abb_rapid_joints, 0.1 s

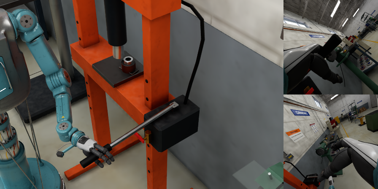R joints 100 37 -41 125 -112 82 -56, 407 -41 1464, 22 91 -36, 97 -24 1, 96, tips 15 -12 123, 21 106 124, 4 106 125. L joints 25 13 -31 72 -74 -43 91, 639 243 933, 74 31 -60, -60 -10 -79, 84, tips 15 3 124, 21 -95 125, 4 -96 125. Torso joints 389. Camera 1538 -184 2135, -62 42 -66, 58 81 -3
T_ROB_R: MoveAbsJ [99.9,37.0,-41.0,124.8,-112.2,82.4,-55.6], vmax, fine, tool0;
T_ROB_R: g_MoveTo 96.0;
T_ROB_R: Set_thumb [15.0,-12.0,123.1];
T_ROB_R: Set_index [21.2,105.6,124.3];
T_ROB_R: Set_middle [4.0,106.3,125.3];
T_ROB_L: MoveAbsJ [25.1,12.7,-31.4,72.1,-73.9,-42.7,90.9], vmax, fine, tool0;
T_ROB_L: g_MoveTo 83.6;
T_ROB_L: Set_thumb [14.9,2.7,124.4];
T_ROB_L: Set_index [21.2,-95.4,125.0];
T_ROB_L: Set_middle [3.9,-96.3,125.5];
Set_torso [388.9];

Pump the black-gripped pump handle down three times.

T_ROB_R: MoveAbsJ [100.0,36.8,-41.1,124.6,-112.2,82.4,-55.7], vmax, fine, tool0;
T_ROB_L: MoveAbsJ [24.2,12.6,-28.7,78.6,-67.1,-42.7,84.5], vmax, fine, tool0;
T_ROB_L: g_MoveTo 80.8;
T_ROB_L: Set_thumb [15.0,2.1,124.4];
T_ROB_L: Set_index [21.0,-90.3,126.1];
T_ROB_L: Set_middle [3.9,-96.5,125.5];
